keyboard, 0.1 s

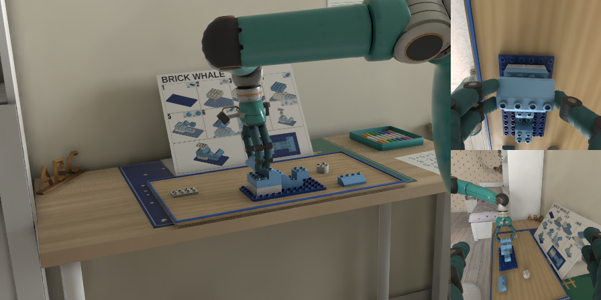R 508 107 1464, -99 12 -8, -9 -6 99, 126, tips 0 -75 146, 12 74 147, -12 74 147. L 55 390 1303, 7 100 2, -30 0 95, 57, tips 0 37 145, 12 -37 146, -12 -37 146. Base. Camera 1228, -1 27 96, 100 5 0

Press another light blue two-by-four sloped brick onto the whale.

L> f3 x15
